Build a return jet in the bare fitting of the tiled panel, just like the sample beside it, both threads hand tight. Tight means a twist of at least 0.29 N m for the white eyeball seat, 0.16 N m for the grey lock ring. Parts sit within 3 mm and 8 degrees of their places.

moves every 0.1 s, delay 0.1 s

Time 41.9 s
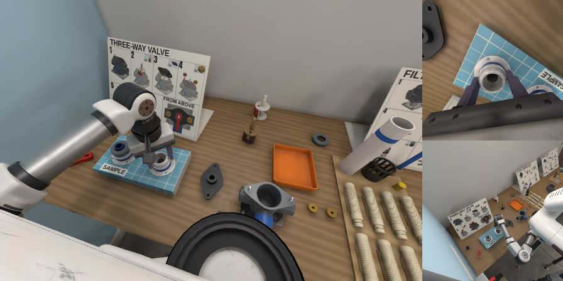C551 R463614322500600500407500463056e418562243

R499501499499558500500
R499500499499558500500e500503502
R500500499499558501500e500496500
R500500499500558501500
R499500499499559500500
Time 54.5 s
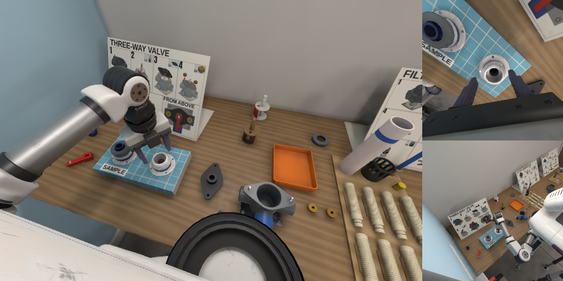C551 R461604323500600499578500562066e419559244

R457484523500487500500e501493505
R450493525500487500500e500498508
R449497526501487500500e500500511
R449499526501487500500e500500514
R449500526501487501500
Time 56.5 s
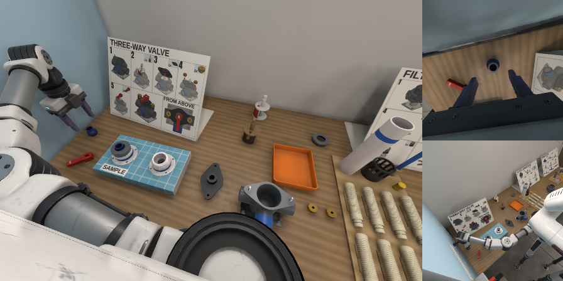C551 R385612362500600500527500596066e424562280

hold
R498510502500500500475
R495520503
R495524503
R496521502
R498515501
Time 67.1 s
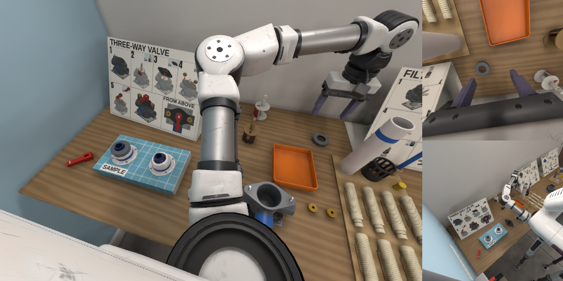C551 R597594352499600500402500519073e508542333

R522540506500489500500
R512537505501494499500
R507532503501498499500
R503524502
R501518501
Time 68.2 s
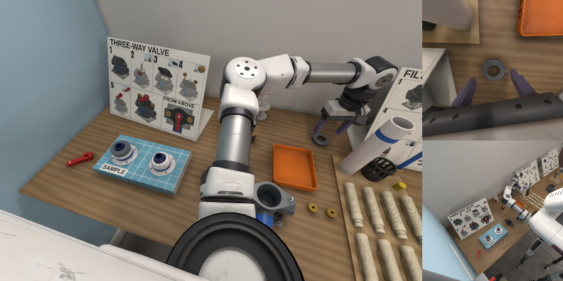C551 R608617355500600500400500502073e519553336

R498519501
R498523501
R499520501
R499514500
R500510500
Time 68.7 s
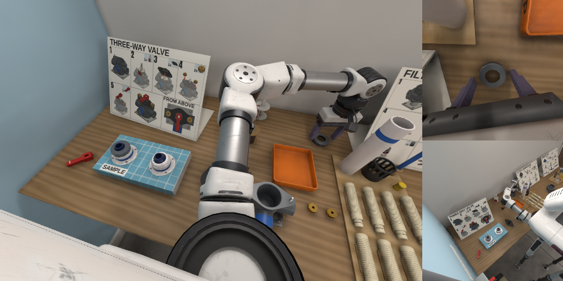C551 R607625355500600500400500502073e519557337

R500505501
R500502501
hold
hold
R500500500500500500475
hold
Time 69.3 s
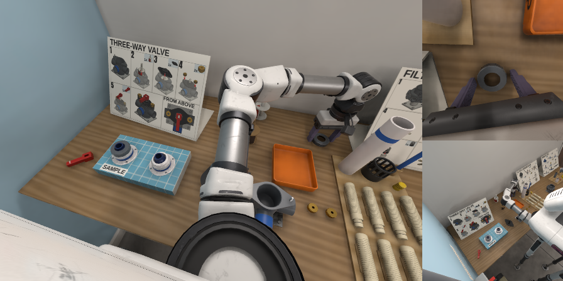C551 R607628355500600500400500502073e519558337

hold
hold
hold
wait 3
R500491500
R500480499
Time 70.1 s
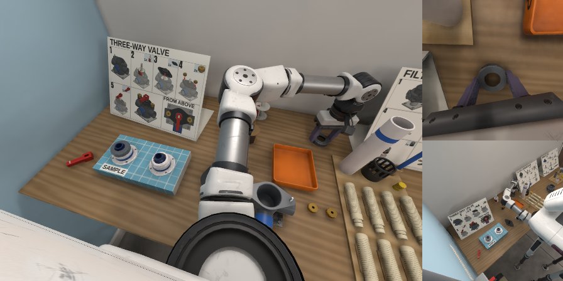C551 R607628355500600500400500502056e519558337

R497466499
R493457498499499500500
R485450496499492500500
R476450494500485500500
R464456492500479500500e465476494
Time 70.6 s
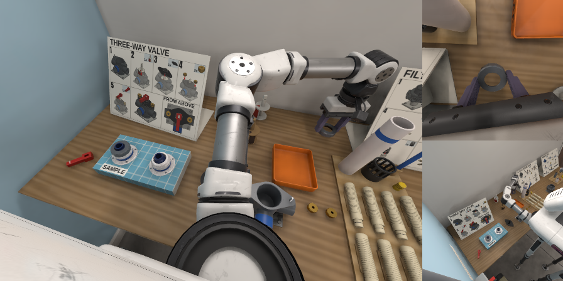C551 R604610354500600500400500498056e515549335

R456464490499477500500e457490497
R450473489499475501500e451494495
R446481488499475501500e449492491
R443488487499475501500e446501490
R442493487499475501500e445505488
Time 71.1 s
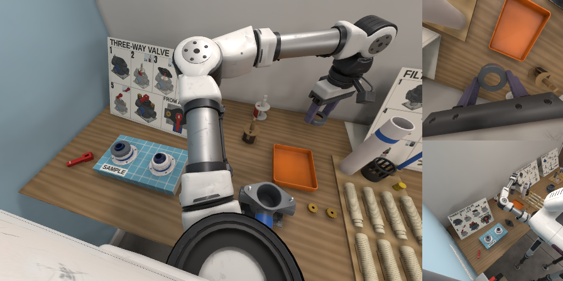C551 R582593349500600500409500459056e493542332

R441498488499475501500e444502482
R441500488500475500500e445497476
R441503487500475500500
R442504487499475500500
R442505487499475501500
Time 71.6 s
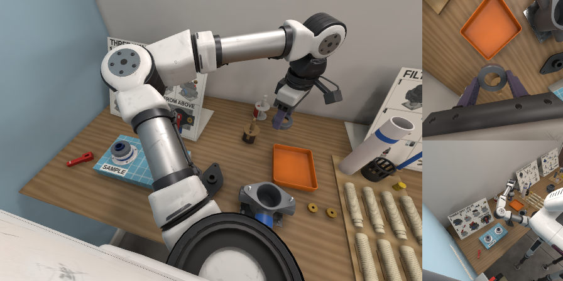C551 R553591343501600501435501424056e465542321

R441505487499475501500
R441505487499475500500
R441505487499475500500
R442505488500475500500e460506449
R442504488500475501500e464508448
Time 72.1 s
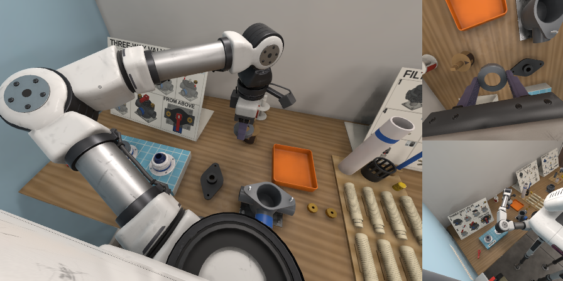C551 R523593336501600500474500404056e440541299

R442505488499475500500
R442505487499475500500
R442507487499475501500e479499438
R442507487500475501500e486498439
R442509488500475501500e489503443
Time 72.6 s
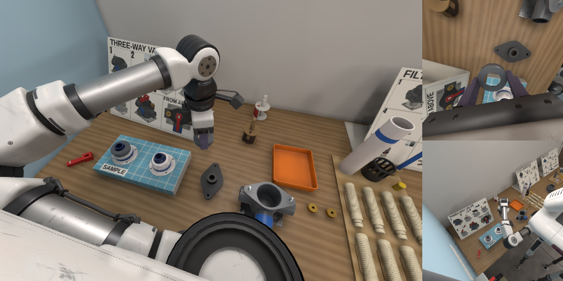C551 R494596329501600500518500402056e425545270

R444510488500476500500
R450512489500479500500
R459513491500484501500
R473514494500491501500
R484513497
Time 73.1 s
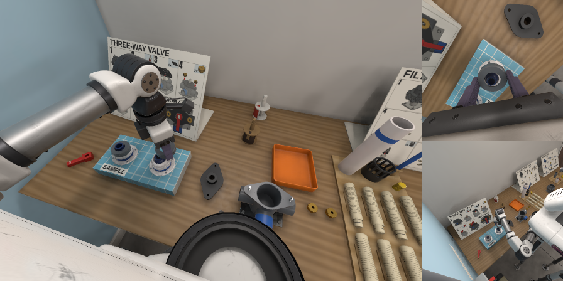C551 R467602323501600500554500416056e422548245

R493508499
hold
R500500500
hold
hold
R500502500
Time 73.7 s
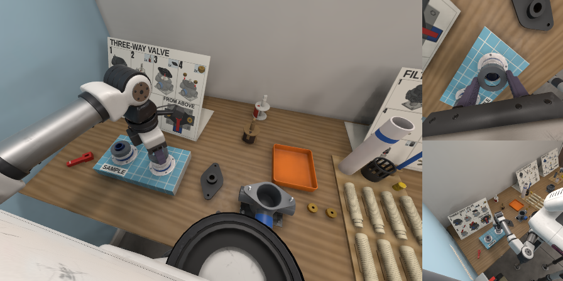C551 R463605322500600500556500417056e421550242

R500505500
R500506499
R499506499
R499506499
R499506500
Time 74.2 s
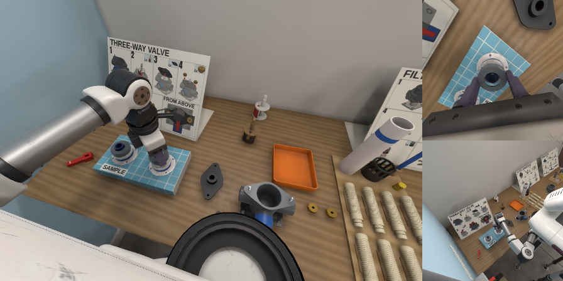C551 R463608322500600500556500417056e421551242

R500506500
R500506500
R500506500
R500506500
hold
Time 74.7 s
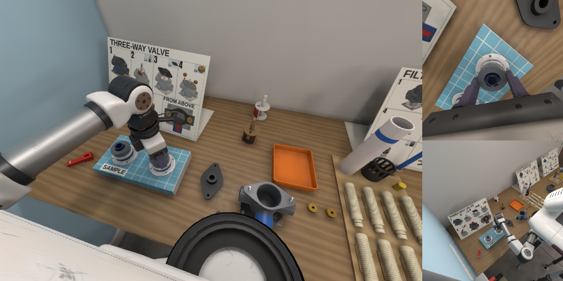C551 R463611322500600500556500417056e421552242

R500500500
hold
hold
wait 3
R500500500499521500500
R500500500499543500500
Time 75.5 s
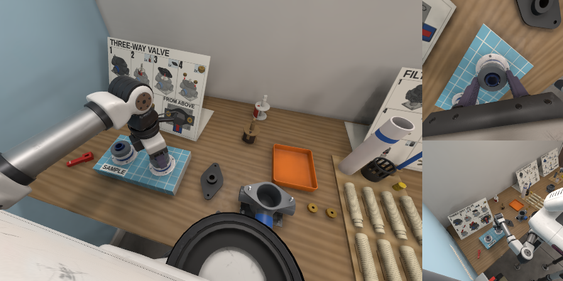C551 R463610322500600500554500416056e421552242

R500500500499554500500
R500500500499555500500
R500500500499555500500
R500500500499555500500
R500500500499555500500e497520507
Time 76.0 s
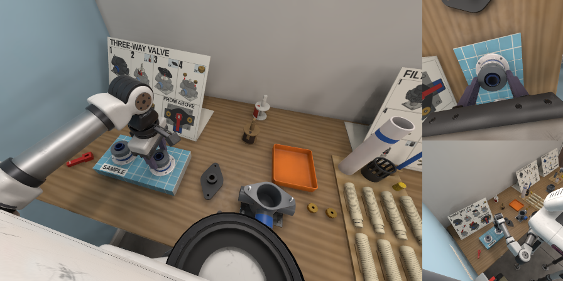C551 R463611322500600500473500404056e419560243

R500500500499555500500e499507504
R501500500499555500500e500497501
R501501500499555500500
R501501500499555500500e499504503
R501501499499555500500e500495499
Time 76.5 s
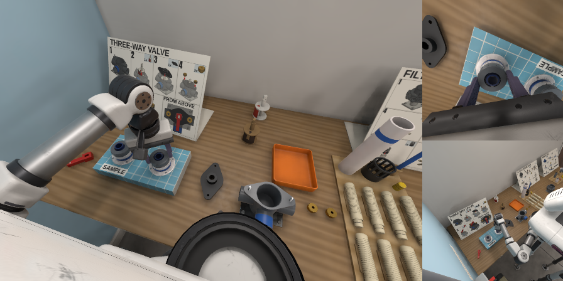C551 R463611323501600500403500477056e418564245

R501501499500555500500
R500501499500555500500
R500501499500555500500e500498498
R500501499500555500500e501494498
R500501499500555500500
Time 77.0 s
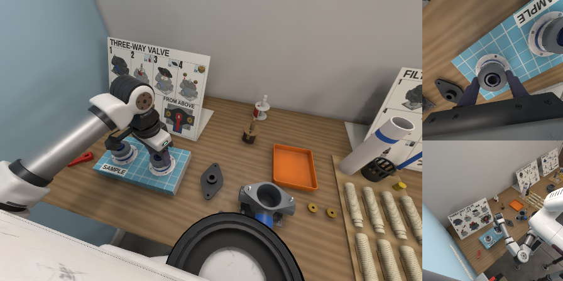C551 R463611323500600500426500567056e418565245

R500501499500555500500e500502500
R500501499500555500500e501494498
R500501499500554500500
R499501499499555500500e498507499
R499501499499555500500e500498499
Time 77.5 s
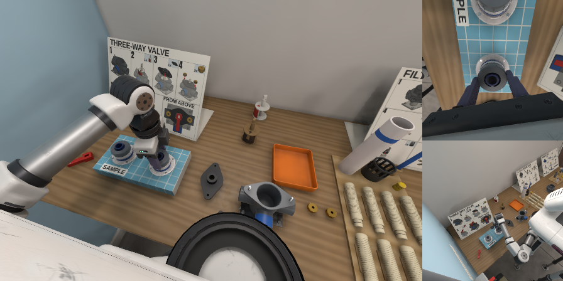C551 R464611322500600500503500600056e418564245

R499501499500555500500
R499501499500555500500e500503500
R499501499499555500500e500496498
R499501499500555500500e501495498
R499501499500555500500
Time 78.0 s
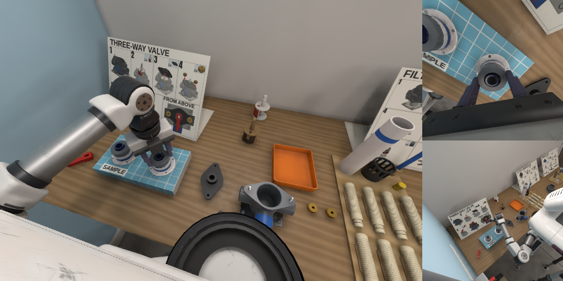C551 R463611322500600500584500554056e418564244

R499501500499551500500
R499501500499533500500
R499501500500514500500
hold
hold
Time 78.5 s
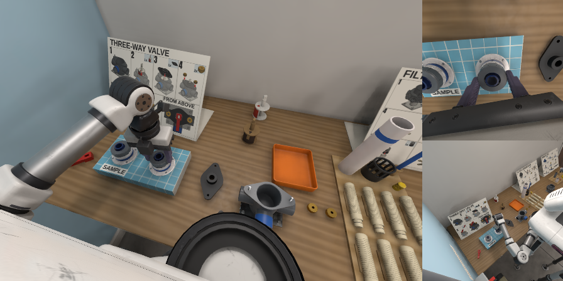C551 R463611322500600500599500488056e418567245

R500501500500499500514
R500501500500498500510
R500501500500498500500
R500501500500498500500
R500500500500498500500
R500500500500494500500
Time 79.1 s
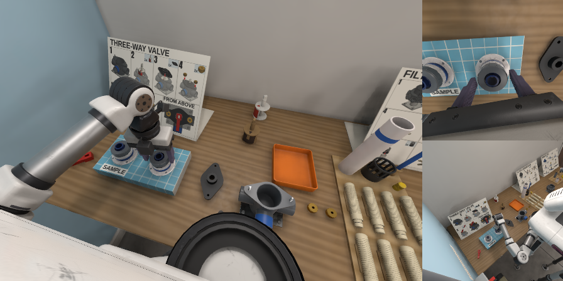C551 R463611322500600500599500490066e418567245

R500500500500479500500
R500500500500461500500
R500500500500450500500
R500499500500446500500
R500499500500445500500
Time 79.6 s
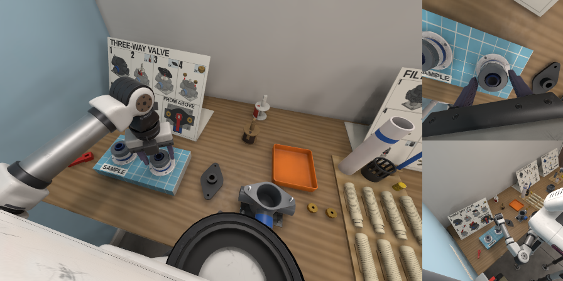C551 R463611322500600500593500536066e418564244

R500500501501444500500
R500500500500444500500
R500500500500444500500
R500499501500444500500
R500500500500445500500
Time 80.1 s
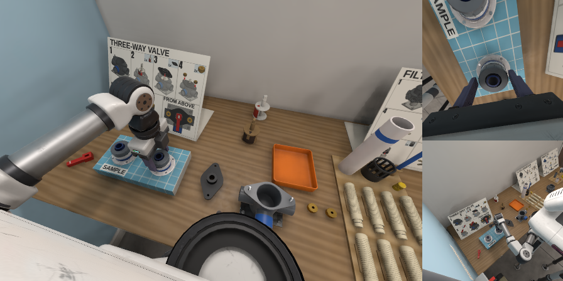C551 R463611322500600499532500595066e420555243

R500500500500445500500
R500500500501445501500
R500499500501444501500e503491499
R500499500500444500500
R500500501501444499500e500502500
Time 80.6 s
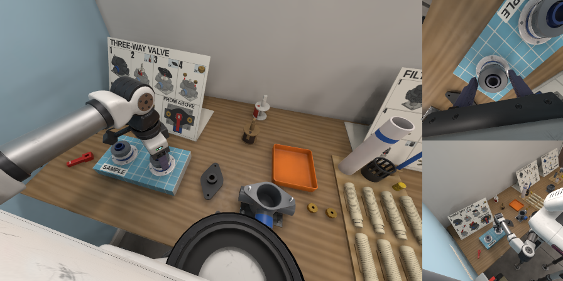C551 R463611322499600500431500573066e423546241

R500500501500444500500e499502500
R501500500500445500500e500501500
R500500500500445500500e500502502
R500500500500444501500e500498499
R500500500500444501500e498504501
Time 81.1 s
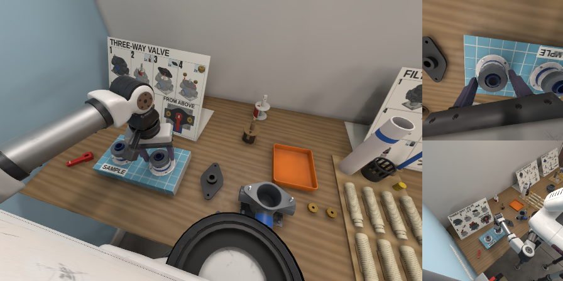C551 R463611322500600499401500483066e423546241

R500500500500445500500e500500500
R500500501501445500500e502495499
R500499500500444500500e501498500
R501500500500448500500e501498500
R500500500500466500500
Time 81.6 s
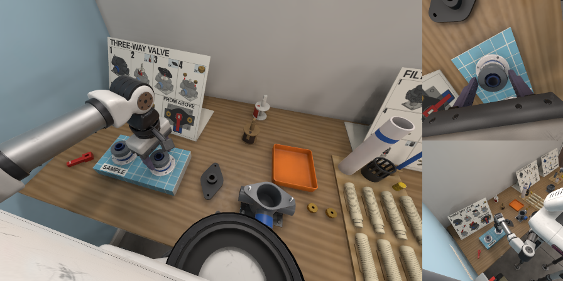C551 R463611322500600500450500413066e423545241

hold
hold
R500500500500500500500
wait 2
R500500500500501500481
hold
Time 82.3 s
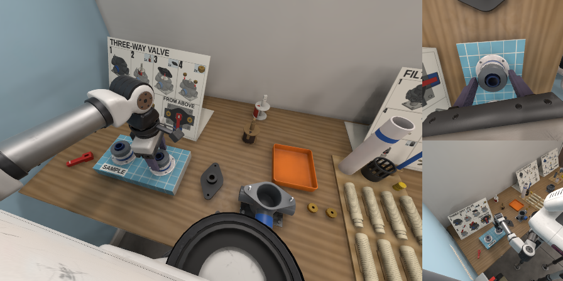C551 R463611322500600500488500401066e423544241

R500500500500502500500
hold
R500500500500502500500
R500500500500505500500
R500500500500521500500
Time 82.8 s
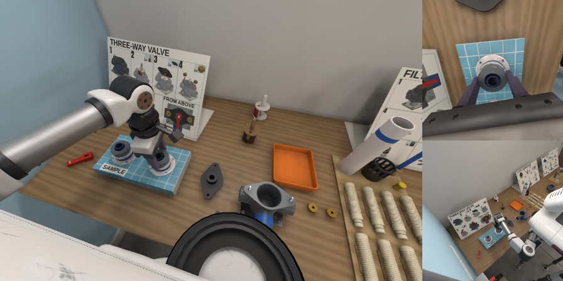C551 R463611322500600500486500401056e423544241

R500500500500539500500
R500500500500550500500
R500500500500554500500
R500500500500555500500
R500500500500556500500
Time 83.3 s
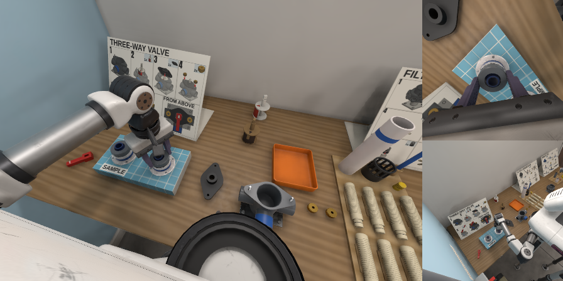C551 R463611322500600500422500437056e421551242

R500500500500556500500
R500500500500556500500
R500500500499555500500
R500500500499555500500
R500500500500556500500
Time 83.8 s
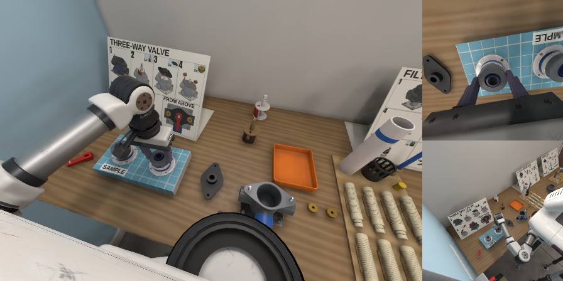C551 R463611322500600500404500530056e419561244

R500500500500556499500e500502500
R500500500500556500500
R500500500500555500500
R500500500499556500500e500497500
R500500500499556500500e500493498
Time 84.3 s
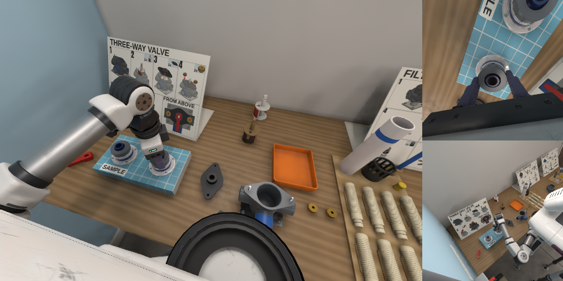C551 R463611322500600500462500593056e418565245

R500500500499556500500
R500500500499555500500e500501502
R500500499499555500500e501494500
R500500499499556500500
R500500499499556500500e499504501
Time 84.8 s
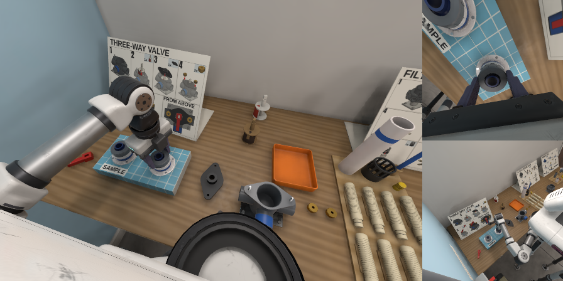C551 R463611322500600500556500583056e418564244

R500500500499556500500e500495500
R500500500499555501500
R500500499500552501500
R500500499500534500500
R500500499500514500500
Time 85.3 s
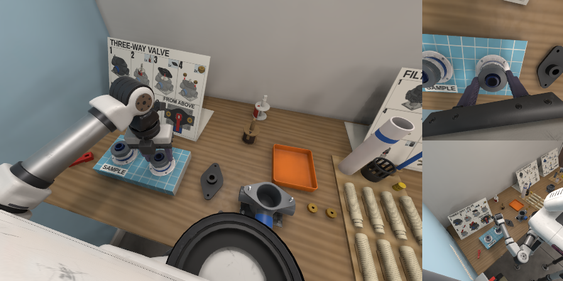C551 R463611322500600500600500494056e418566245

hold
hold
R500500499500499501514
R500500499500498500510
hold
R500500500500498500500
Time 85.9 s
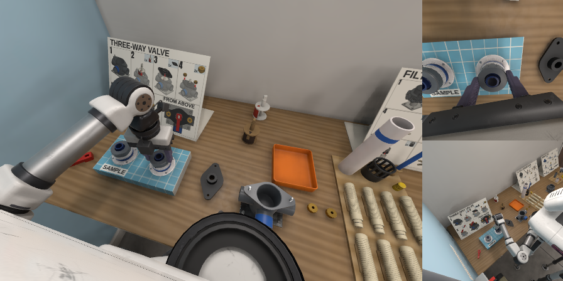C551 R463611322500600500599500489056e418567245

R500500500500498501500
R500500500500495500500
R500500500500479500500e501490497
R499500500500461500500
R500500500500449500500
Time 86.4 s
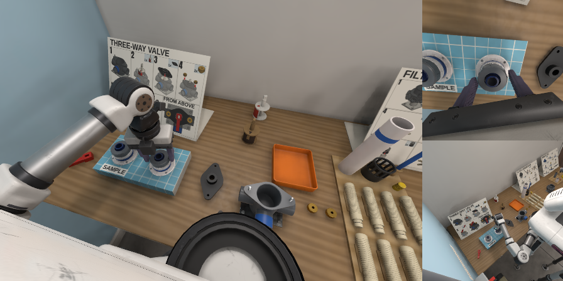C551 R463611322500600500600500502066e418566245

R500500500500446500500
R500500500500445500500
R500500500500444500500
R500500500500444500500
R500500501500444500500
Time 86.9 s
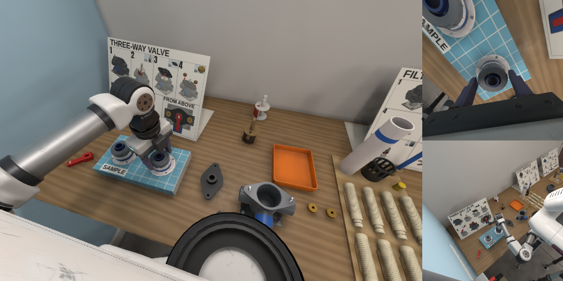C551 R463611322500600500549500587066e419557243

R500500500500445500500
R500499500501445500500
R500500500501444500500
R500500500500444500500e504488498
R500500500500444500500e502495500
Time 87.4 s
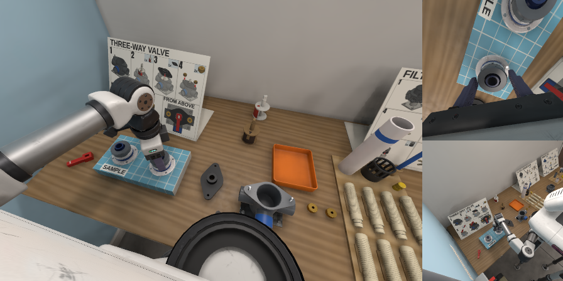C551 R463611322500600500455500589066e422547242

R500500500500445500500e501497500
R500500500501445500500e500502500
R500500500500444500500e501499500
R500500500500444500500e498506500
R500499500500444501500e500499501
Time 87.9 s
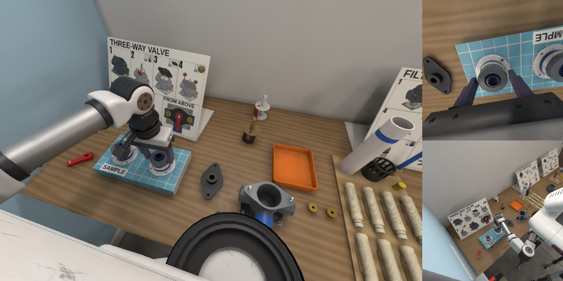C551 R463611322500600499401501512066e423546241

R500500500500445501500e498503500
R500500500500445500500e500501500
R500500501501445500500
R500500500500444500500e500499500
R500500499500444500500e500500500
